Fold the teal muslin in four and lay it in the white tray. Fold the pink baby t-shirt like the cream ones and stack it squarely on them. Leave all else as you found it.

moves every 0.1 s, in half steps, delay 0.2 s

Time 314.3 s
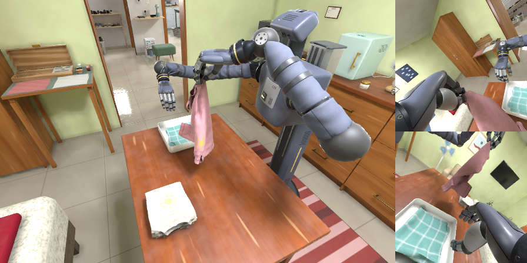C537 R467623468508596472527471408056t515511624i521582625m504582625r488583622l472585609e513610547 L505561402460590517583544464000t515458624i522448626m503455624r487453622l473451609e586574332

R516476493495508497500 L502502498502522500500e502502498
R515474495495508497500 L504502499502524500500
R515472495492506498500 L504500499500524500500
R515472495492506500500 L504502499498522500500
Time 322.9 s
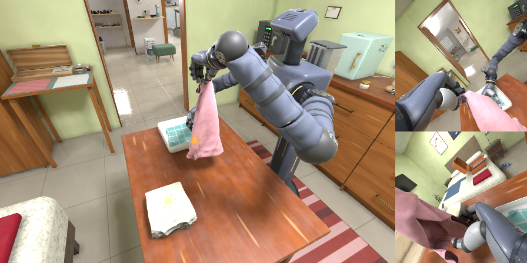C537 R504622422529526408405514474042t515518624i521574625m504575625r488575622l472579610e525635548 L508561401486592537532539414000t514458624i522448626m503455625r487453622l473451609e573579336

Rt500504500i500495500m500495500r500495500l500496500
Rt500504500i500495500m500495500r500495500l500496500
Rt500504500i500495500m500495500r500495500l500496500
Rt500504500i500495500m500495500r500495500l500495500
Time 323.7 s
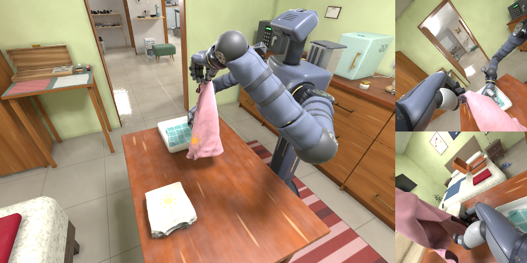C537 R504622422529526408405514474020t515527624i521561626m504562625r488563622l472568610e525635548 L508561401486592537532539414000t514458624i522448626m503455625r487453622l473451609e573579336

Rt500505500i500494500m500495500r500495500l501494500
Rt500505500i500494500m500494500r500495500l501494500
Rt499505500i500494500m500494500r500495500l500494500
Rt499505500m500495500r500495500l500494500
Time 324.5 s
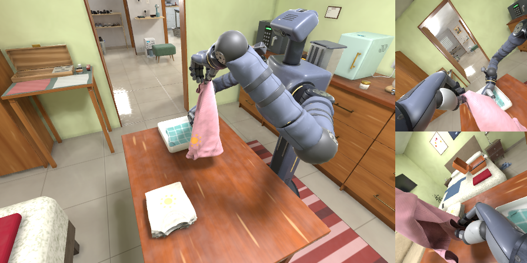C537 R504622422529526408405514474000t515536625i521550625m504549626r488550622l472553610e525635548 L508561401486592537532539414000t514458624i522448626m503455625r487453622l473451609e573579336

Rt503524491i498487495m501493496
Rt504536483i497481491m501490494
Rt505540479i498479489m501489494
hold
Ri497478489m501489494
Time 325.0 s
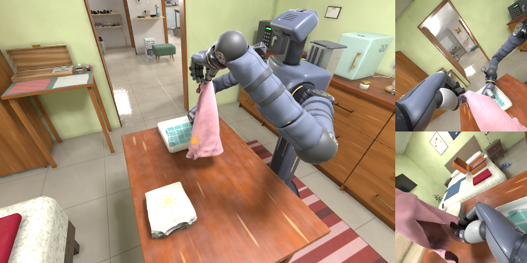C537 R504622422529526408405514474000t514538625i521549625m504547626r488547622l472549609e525635548 L508561401486592537532539414000t514458624i522448626m503455625r487453622l473451609e573579336

Rt505538480
hold
hold
hold
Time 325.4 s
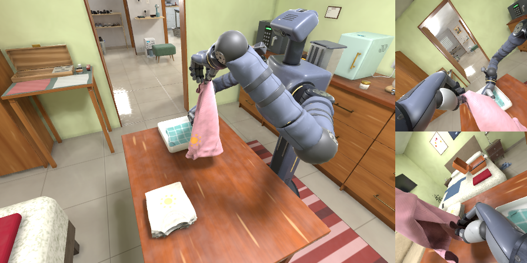C537 R504622422529526408405514474000t515538625i522550626m504547626r488547622l472549609e525635548 L508561401486592537532539414000t514458624i522448626m503455625r487453622l473451609e573579336

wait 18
B498500504
B491500515
B482499531
R507498497 L509500496 B473499547
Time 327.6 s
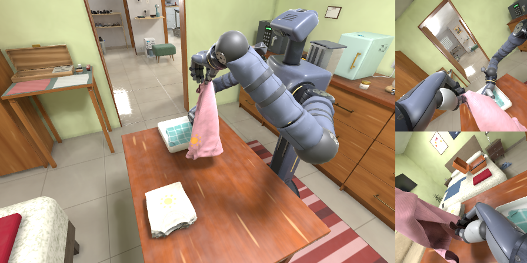C537 R506623421531526409405514472000t515538625i522550626m504547626r488547622l472549609e525635547 L510561400486592537534539414000t514458624i522448626m503455625r487453622l473451609e577579336

Rt505538480 L512498495 B466498559
R505500497500500500500 B461498567
L504500501499498502500 B459497570
B459497568
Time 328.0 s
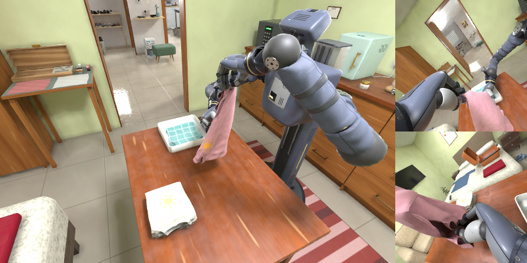C537 R528622407545526415411514457000t515539625i522550626m504547626r488547622l472549609e526635534 L536561387480592534547539421000t514458624i522448626m503455625r487453622l473451609e612579335

B462498563
B468498553
B476499542
L493504500 B484499526
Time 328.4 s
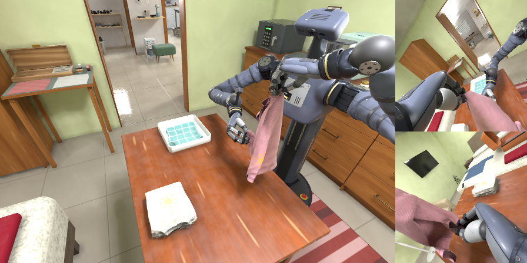C537 R557622396561526425421514441000t515539625i522550626m504547626r488547622l472549609e530635521 L569561378473592529562540432000t514458624i522448626m503455625r487453622l473451609e653579341

R494504501
R493504503 L492504501501502498500
hold
hold
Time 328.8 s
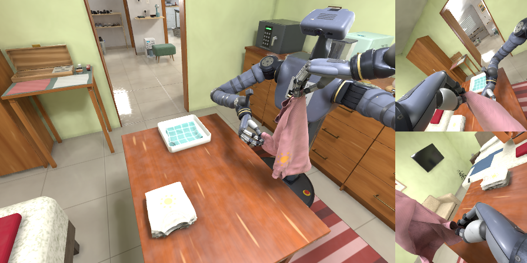C537 R564622395564526428423514437000t515539625i522550626m504547626r488547622l472549609e532635518 L576561377472592528564540434000t514458624i522448626m503455625r487453622l473451609e662579344

hold
hold
hold
hold
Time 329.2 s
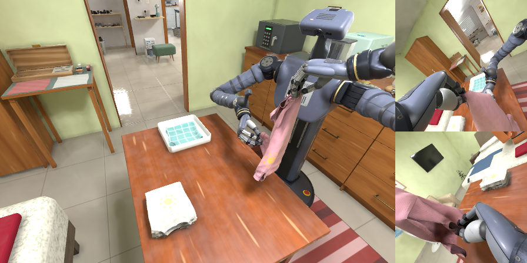C537 R564622395564526428423514437000t515539625i522550626m504547626r488547622l472549609e532635518 L576561377472592528564540434000t514458624i522448626m503455625r487453622l473451609e662579344

hold
L502502501
hold
hold
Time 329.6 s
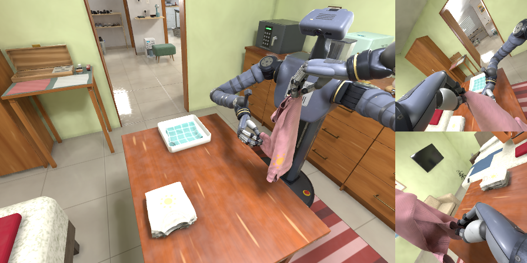C537 R563622395564526428423514437000t515539625i522550626m504547626r488547622l472549609e531635518 L576561377472592528564540434000t514458624i522448626m503455625r487453622l473451609e662579344

L500502500
hold
hold
hold
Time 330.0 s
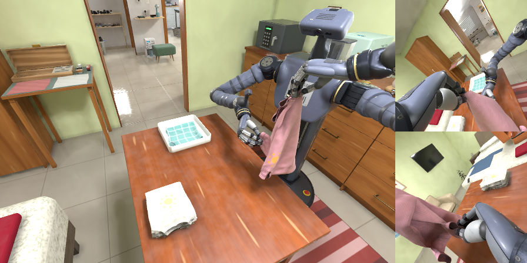C537 R563622395564526428423514437000t515539625i522550626m504547626r488547622l472549609e531635518 L576561377472592528564540434000t514458624i522448626m503455625r487453622l473451609e662579344

hold
hold
hold
hold
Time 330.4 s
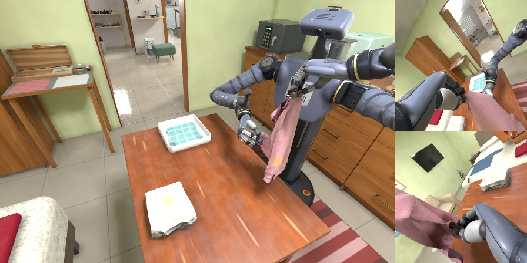C537 R563622395564526428423514437000t515539625i522550626m504547626r488547622l472549609e531635518 L576561377472592528564540434000t514458624i522448626m503455625r487453622l473451609e662579344

hold
hold
hold
hold
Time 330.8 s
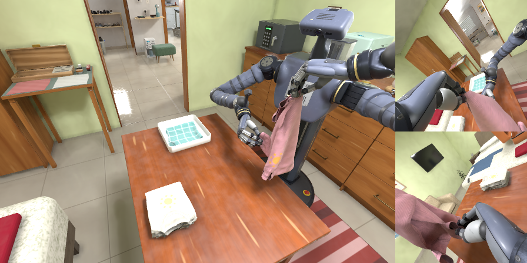C537 R563622395564526428423514437000t515539625i522550626m504547626r488547622l472549609e531635518 L576561377472592528564540434000t514458624i522448626m503455625r487453622l473451609e662579344

hold
hold
hold
hold
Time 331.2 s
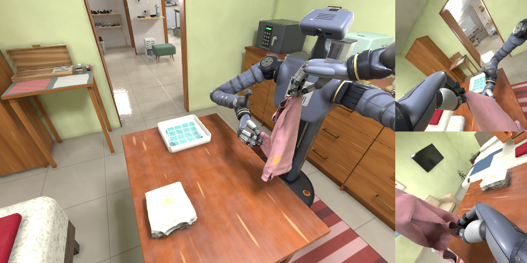C537 R563622395564526428423514437000t515539625i522550626m504547626r488547622l472549609e531635518 L576561377472592528564540434000t514458624i522448626m503455625r487453622l473451609e662579344

hold
hold
hold
hold
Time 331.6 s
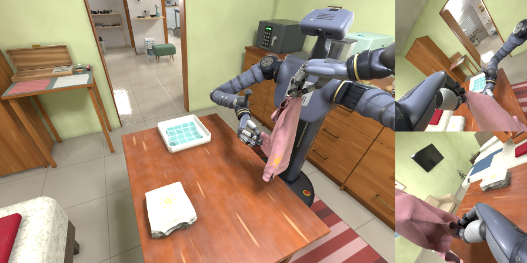C537 R563622395564526428423514437000t515539625i522550626m504547626r488547622l472549609e531635518 L576561377472592528564540434000t514458624i522448626m503455625r487453622l473451609e662579344

hold
hold
R498500506503500502500 L501504496
R495496511506502505500 L503506490
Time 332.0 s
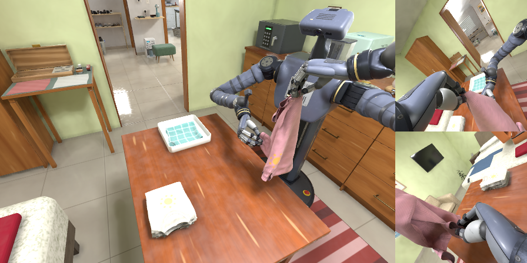C537 R563622395564526428423514437000t515539625i522550626m504547626r488547622l472549609e531635518 L576561377472592528564540434000t514458624i522448626m503455625r487453622l473451609e662579344

R493492517509502509500 L503510485500502500500
R492488521512502511500 L504512481
R490484525515504513500 L505514479500502500500
R489482526518504513500 L506516477500504500500
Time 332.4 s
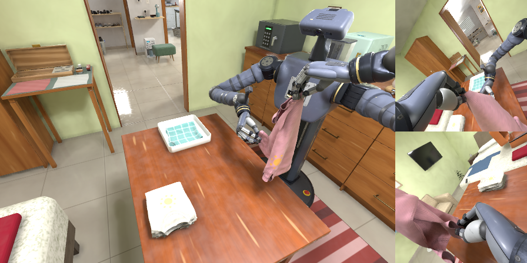C537 R562620398561534429422514439000t515539625i522550626m504547626r488547622l472549609e529630520 L576562374473592529564540434000t514458624i522448626m503455625r487453622l473451609e662580344

R489480526518504513500 L505518476
R490478525518504516500 L504520478500502500500
R490478525518504516500 L502522480500502500500
R491476523517502514500 L502522480498504499500
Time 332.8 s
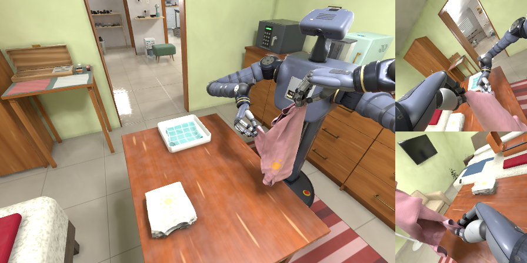C537 R559616404554549432418513444000t515539625i522550626m504547626r488547622l472549609e525622520 L577566369473592529562540432000t514458624i522448626m503455625r487453622l473451609e663583343

R492476521517502514500 L501524481
R490474520518504516500 L502524484500502500500
R492472519519504514500 L502526484500502500500
R493472517518504513500 L502528484500504500500
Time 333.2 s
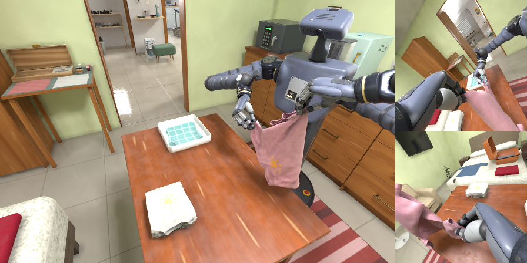C537 R556611409546563438416510447000t515539625i522550626m504547626r488547622l472549609e522612518 L578570365474592529561539431000t514458624i522448626m503455625r487453622l473451609e664585343

R494472515517504514500e488440482 L501528486
R492472514517504514500e492438477 L501528488500502500500
R492470514518504516500e493444475 L501528488500502500500
R495468514518504516500 L500530490500504500500
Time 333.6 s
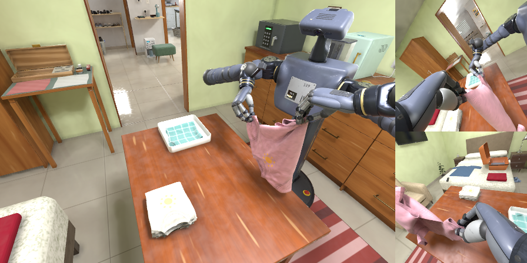C537 R554605412537575445413508451000t515539625i522550626m504547626r488547622l472549609e520601514 L578576362475592530559539430000t514458624i522448626m503455625r487453622l473451609e665588343

R496468509517504514500 L499530492
R495470506518504513500 L497530493500502500500
R497470508518502513500 L496532495500502500500
R498468506518504516500 L496532499500504500500e501502498
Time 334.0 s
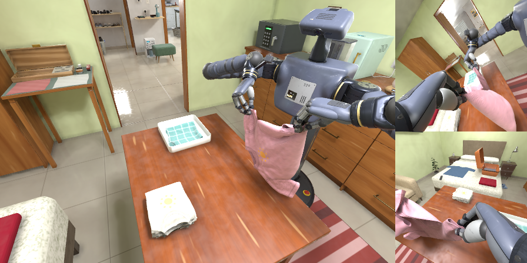C537 R553599415527585455411505455000t515539625i522550626m504547626r488547622l472549609e519591509 L578582360475592531558539429000t514458624i522448626m503455625r487453622l473451609e665590343

R498468503518504516500 L496532499
R499468502517504514500e510434475 L496532499498502499500
R499470502517504514500e516420484 L496534499498502499500
R499468502518504516500e519416487 L494532501500504500500
